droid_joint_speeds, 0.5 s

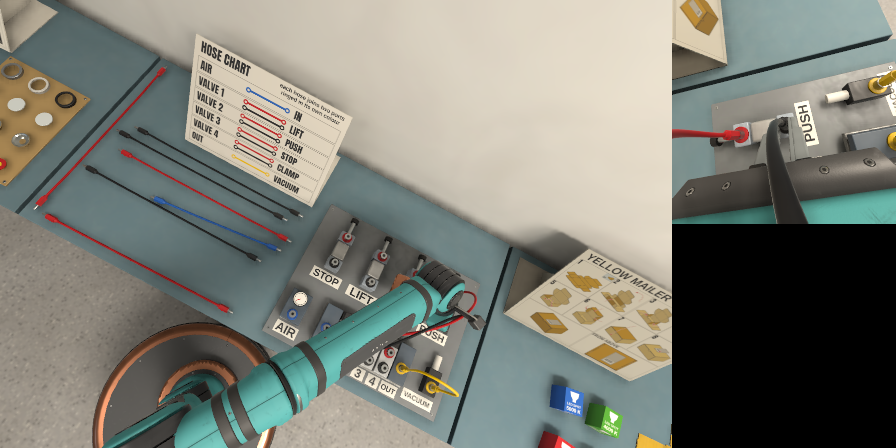R joints 18 4 100 -32 59 -112, 699 -315 96, 15 -53 -84, -96 -28 0, 13. Base. Camera 369 -26 961, 33 9 -94, 68 -72 17

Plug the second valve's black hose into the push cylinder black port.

[0.00, 0.01, 0.01, 0.01, -0.02, 0.00, 1.00, 0.000, 0.000, 0.000]
